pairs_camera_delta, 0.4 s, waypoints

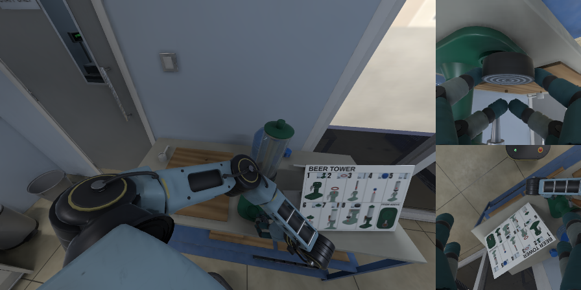R 349 52 79, 0 74 67, -75 -45 49, 112, tips 19 -66 131, 19 66 131, -19 66 131, -19 -66 131. L 180 304 601, -43 7 90, -82 38 -42, 47, tips 19 31 131, 19 -32 131, -19 -8 126, -19 8 125. Base. Head 41 42. Camera 706, 0 -74 -67

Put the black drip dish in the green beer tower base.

R: position x=-1 y=-1 z=+1 rotation rx=-0.1 ry=+0.0 rz=+0.0 | L: position x=-20 y=-29 z=+51 rotation rx=+1.0 ry=+1.6 rz=+2.3 grip=-15 thumb thumb_x=+0 thumb_y=-16 thumb_z=-4 index index_x=+0 index_y=+25 index_z=-7 middle middle_x=+0 middle_y=+1 middle_z=-1 ring ring_x=+0 ring_y=-1 ring_z=-1 | base forward=+0 left=+0 turn_left=+0.0 | head pan=-0.1 tilt=+0.0
